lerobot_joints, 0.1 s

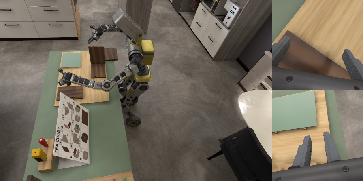R joints 31 66 -22 129 51 -72 -143, 480 -277 1013, 73 13 -67, 17 -99 0, 24. L joints 68 35 -47 57 -95 80 -50, 625 234 956, 26 -51 -82, -88 -47 0, 100. Torso joints 402. Base. Camera 247 1193 2019, -15 -62 -77, -99 10 11
{"right_j1.pos": 30.5, "right_j2.pos": 66.0, "right_j3.pos": -22.3, "right_j4.pos": 128.9, "right_j5.pos": 50.9, "right_j6.pos": -71.6, "right_j7.pos": -142.6, "right_grip.pos": 22, "left_j1.pos": 67.8, "left_j2.pos": 34.7, "left_j3.pos": -47.1, "left_j4.pos": 57.0, "left_j5.pos": -95.4, "left_j6.pos": 80.5, "left_j7.pos": -49.7, "left_grip.pos": 91, "t1.pos": 401.6, "forward.pos": 0.0, "left.pos": 0.0, "turn_left.pos": 0.0}

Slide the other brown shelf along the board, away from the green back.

{"right_j1.pos": 30.5, "right_j2.pos": 66.0, "right_j3.pos": -22.3, "right_j4.pos": 128.9, "right_j5.pos": 51.0, "right_j6.pos": -71.6, "right_j7.pos": -142.6, "right_grip.pos": 22, "left_j1.pos": 68.3, "left_j2.pos": 35.3, "left_j3.pos": -47.6, "left_j4.pos": 58.3, "left_j5.pos": -98.6, "left_j6.pos": 77.0, "left_j7.pos": -40.7, "left_grip.pos": 91, "t1.pos": 401.6, "forward.pos": -0.2, "left.pos": 0.0, "turn_left.pos": 0.0}
